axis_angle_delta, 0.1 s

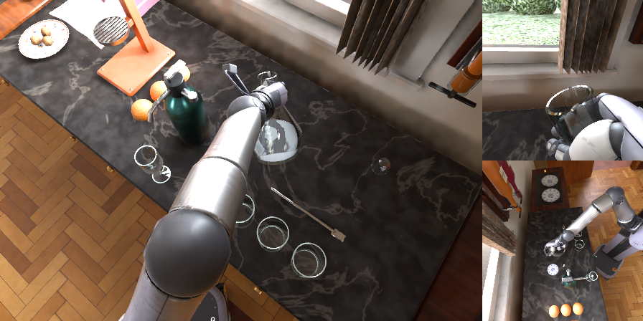R 573 -437 213, 62 23 -75, 23 -97 -11, 0, tips 13 34 101, 17 51 102, 4 41 102, -10 53 101. Camera 137 -369 830, 40 1 -92, -13 -99 -6

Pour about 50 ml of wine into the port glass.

position: -1.8 4.8 0.8; rotation: -0.29 0.89 -0.36 14.0; thumb: 0.2 2.1 -1.0; index: 0.0 -0.5 -0.1; middle: 0.0 -0.5 -0.2; ring: 0.0 -0.4 -0.1
